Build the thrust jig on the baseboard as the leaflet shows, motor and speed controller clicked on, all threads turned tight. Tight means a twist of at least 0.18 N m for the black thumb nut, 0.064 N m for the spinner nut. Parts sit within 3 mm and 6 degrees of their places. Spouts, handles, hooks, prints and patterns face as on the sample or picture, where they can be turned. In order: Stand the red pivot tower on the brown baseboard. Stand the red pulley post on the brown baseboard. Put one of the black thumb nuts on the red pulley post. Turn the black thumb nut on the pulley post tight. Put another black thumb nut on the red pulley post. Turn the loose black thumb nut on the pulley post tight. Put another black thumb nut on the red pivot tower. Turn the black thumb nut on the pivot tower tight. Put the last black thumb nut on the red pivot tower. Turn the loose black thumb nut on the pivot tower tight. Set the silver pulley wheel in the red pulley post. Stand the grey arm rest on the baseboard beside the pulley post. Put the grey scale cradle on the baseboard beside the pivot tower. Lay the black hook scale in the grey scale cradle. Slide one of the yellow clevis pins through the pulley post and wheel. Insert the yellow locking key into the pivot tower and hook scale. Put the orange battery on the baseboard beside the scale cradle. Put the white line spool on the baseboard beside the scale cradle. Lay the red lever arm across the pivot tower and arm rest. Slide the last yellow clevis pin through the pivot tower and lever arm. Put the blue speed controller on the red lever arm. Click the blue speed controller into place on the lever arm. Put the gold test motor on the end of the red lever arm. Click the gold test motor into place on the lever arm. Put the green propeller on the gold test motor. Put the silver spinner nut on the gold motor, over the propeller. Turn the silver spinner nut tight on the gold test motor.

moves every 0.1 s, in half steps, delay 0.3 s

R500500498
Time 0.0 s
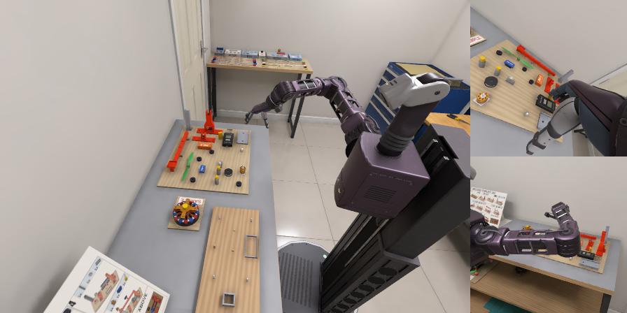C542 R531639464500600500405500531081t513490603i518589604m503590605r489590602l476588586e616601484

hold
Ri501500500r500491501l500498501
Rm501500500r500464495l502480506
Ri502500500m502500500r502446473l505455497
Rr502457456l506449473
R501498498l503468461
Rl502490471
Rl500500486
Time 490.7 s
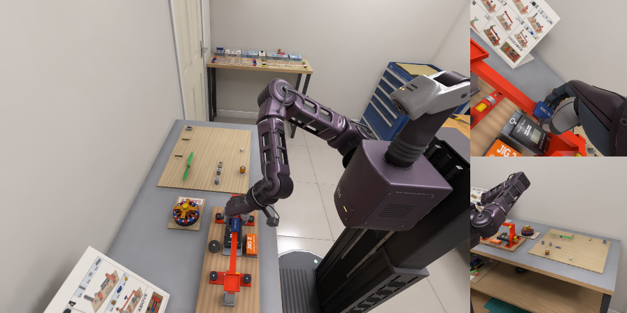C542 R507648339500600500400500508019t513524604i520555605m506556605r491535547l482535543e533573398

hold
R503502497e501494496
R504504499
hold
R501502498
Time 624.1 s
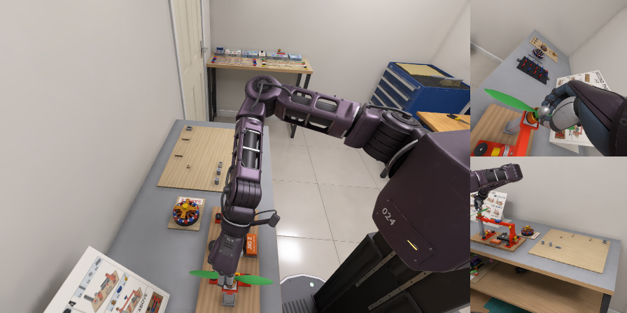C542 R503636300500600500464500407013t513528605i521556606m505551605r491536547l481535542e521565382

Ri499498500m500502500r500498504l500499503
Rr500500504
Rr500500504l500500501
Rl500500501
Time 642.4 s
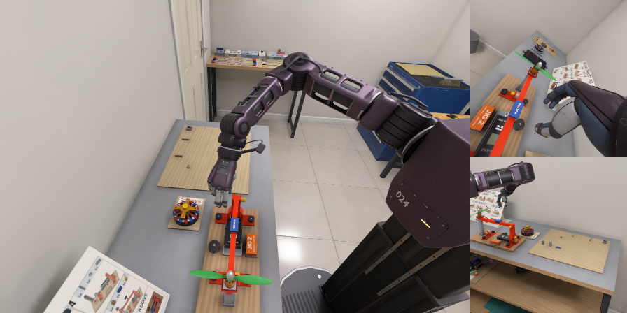C542 R499624346500600500468500405036t512515605i520564606m505564605r492533555l482533550e549559412

hold
hold
hold
hold
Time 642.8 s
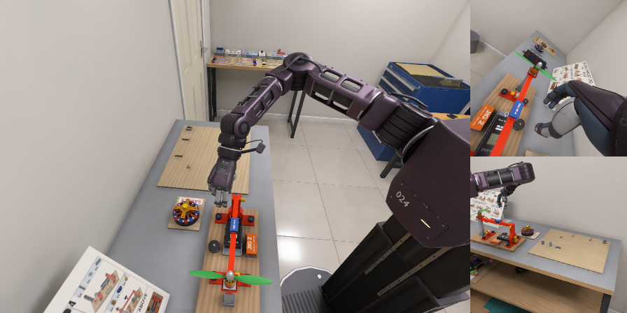C542 R499624346500600500468500405036t512515605i520564606m505564605r492533555l482533550e549559412

done
